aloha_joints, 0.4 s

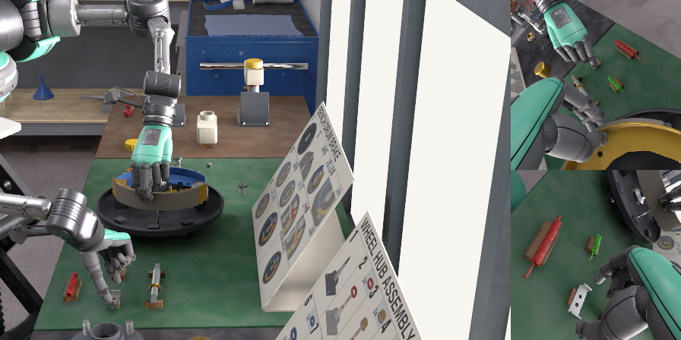R joints 61 37 -55 60 99 -79 -106, 572 -212 42, 25 8 -96, -36 93 -2, 34, tips 15 13 124, 15 81 125, 6 44 74, -10 40 66, -22 39 60. L joints 101 31 -107 90 106 -43 -20, 511 -1 128, -2 6 -100, -30 95 6, 0, tips 15 -38 124, 23 -52 126, 6 -53 124, -10 -42 56, -22 -41 51. Torso joints 272. Base. Camera 1338 -1214 800, -40 83 -39, 90 44 2
[1.758, 0.536, -1.868, 1.569, 1.851, -0.758, -0.355, 0.00, 0.015, -0.038, 0.124, 0.023, -0.052, 0.126, 0.006, -0.053, 0.124, -0.010, -0.042, 0.056, -0.022, -0.041, 0.051, 1.070, 0.651, -0.956, 1.044, 1.729, -1.381, -1.852, 0.36, 0.015, 0.013, 0.124, 0.015, 0.081, 0.125, 0.006, 0.044, 0.074, -0.010, 0.040, 0.066, -0.022, 0.039, 0.060, 0.272, 0.000, 0.000, 0.000]

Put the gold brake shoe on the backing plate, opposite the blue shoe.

[1.782, 0.535, -1.908, 1.607, 1.766, -0.705, -0.216, 0.00, 0.022, -0.082, 0.095, 0.017, -0.029, 0.113, 0.004, -0.032, 0.111, -0.011, -0.042, 0.056, -0.021, -0.041, 0.051, 1.069, 0.651, -0.956, 1.045, 1.729, -1.381, -1.852, 0.36, 0.015, 0.012, 0.124, 0.015, 0.081, 0.125, 0.006, 0.044, 0.074, -0.010, 0.040, 0.067, -0.021, 0.039, 0.060, 0.272, 0.000, 0.000, 0.000]
